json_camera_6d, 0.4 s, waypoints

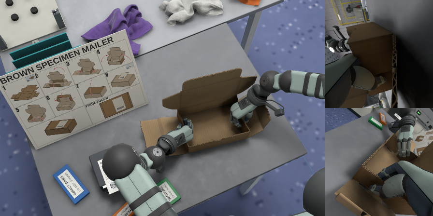R 269 52 1340, 14 55 82, -96 27 -1, 2, tips 13 32 104, 19 44 104, 6 47 107, -9 38 100. L 69 63 1343, -1 -44 90, -97 21 9, 0, tips 9 -35 103, 18 -44 106, 4 -44 104, -9 -46 101. Base. Camera 1287, -2 -40 -92
{"right": {"position": [0.269, 0.052, 1.340], "rotation": [0.229, 0.790, -0.569, -0.963, 0.269, -0.014], "gripper": 0.002, "thumb": [0.013, 0.032, 0.104], "index": [0.019, 0.044, 0.104], "middle": [0.006, 0.047, 0.107], "ring": [-0.009, 0.038, 0.100]}, "left": {"position": [0.069, 0.063, 1.343], "rotation": [0.225, 0.872, 0.434, -0.974, 0.208, 0.087], "gripper": 0.000, "thumb": [0.009, -0.035, 0.103], "index": [0.018, -0.044, 0.106], "middle": [0.004, -0.044, 0.104], "ring": [-0.009, -0.046, 0.101]}, "base": [0.000, 0.000, 0.000]}

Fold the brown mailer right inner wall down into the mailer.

{"right": {"position": [0.269, 0.052, 1.340], "rotation": [0.226, 0.795, -0.563, -0.962, 0.271, -0.003], "gripper": 0.014, "thumb": [0.013, 0.025, 0.104], "index": [0.019, 0.053, 0.104], "middle": [0.004, 0.054, 0.105], "ring": [-0.009, 0.051, 0.102]}, "left": {"position": [0.069, 0.065, 1.348], "rotation": [0.212, 0.868, 0.449, -0.977, 0.194, 0.085], "gripper": 0.000, "thumb": [0.017, -0.064, 0.086], "index": [0.016, -0.027, 0.097], "middle": [0.004, -0.033, 0.097], "ring": [-0.009, -0.042, 0.099]}, "base": [0.000, 0.000, 0.001]}
